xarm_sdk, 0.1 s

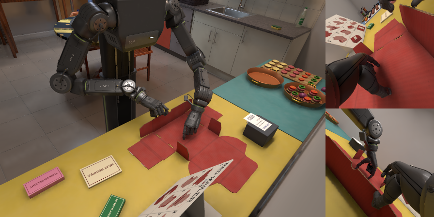R 375 -74 82, 48 17 -86, 81 30 51, 27, tips 10 11 92, 13 65 92, 5 37 63, -8 34 56, -18 33 50. L 484 6 14, 1 0 -100, -36 93 0, 44, tips 12 -1 104, 13 -79 105, 5 -37 63, -8 -34 56, -18 -33 50. Base. Camera 915 -618 718, -56 57 -61, 66 74 8
right.set_servo_cartesian([375.2, -73.9, 82.3, 149.6, 0.2, 110.1])
right.set_gripper_position(283)
right.move_thumb(10.3, 11.2, 91.6)
right.move_index(13.2, 64.6, 92.0)
right.move_middle(5.2, 36.7, 62.9)
right.move_ring(-8.4, 33.7, 56.0)
right.move_little(-18.0, 33.1, 50.0)
left.set_servo_cartesian([483.9, 5.6, 13.7, -179.7, 0.3, -158.9])
left.set_gripper_position(465)
left.move_thumb(12.3, -1.0, 103.8)
left.move_index(13.1, -78.6, 105.1)
left.move_middle(5.1, -36.7, 62.9)
left.move_ring(-8.3, -33.7, 55.9)
left.move_little(-17.8, -33.1, 49.7)
base.move(0.0, 0.0, 0.0)

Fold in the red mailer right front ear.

right.set_servo_cartesian([355.7, -75.0, 100.6, 149.1, 0.2, 110.0])
right.set_gripper_position(254)
right.move_thumb(13.0, 13.5, 91.0)
right.move_index(12.7, 65.3, 92.6)
right.move_middle(5.3, 36.2, 62.3)
right.move_ring(-8.5, 33.0, 55.4)
right.move_little(-17.8, 33.1, 50.0)
left.set_servo_cartesian([482.4, 5.8, 3.4, -180.0, 0.1, -158.7])
left.set_gripper_position(298)
left.move_thumb(17.4, -7.9, 104.6)
left.move_index(13.4, -78.4, 105.5)
left.move_middle(5.6, -36.9, 62.1)
left.move_ring(-8.3, -34.2, 55.8)
left.move_little(-17.6, -33.2, 49.7)
base.move(-0.2, 0.1, 0.0)
